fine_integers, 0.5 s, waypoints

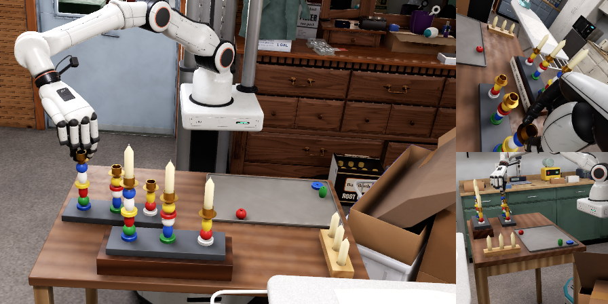R 625 -407 201, 0 6 -100, 71 70 4, 5, tips 9 47 177, 30 83 178, 9 64 99, -14 59 88, -31 58 80. Camera 1935 -219 874, -88 14 -45, 12 99 8
62519,-40737,20111,-12062,-28724,-874,521,920,4700,17694,3025,8332,17803,947,6370,9929,-1432,5865,8831,-3064,5755,7990

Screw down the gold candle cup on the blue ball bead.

62513,-40736,20086,-12070,-28719,-871,1062,1890,4301,17590,2167,9030,17799,948,6361,9842,-1440,5876,8828,-3017,5751,8003
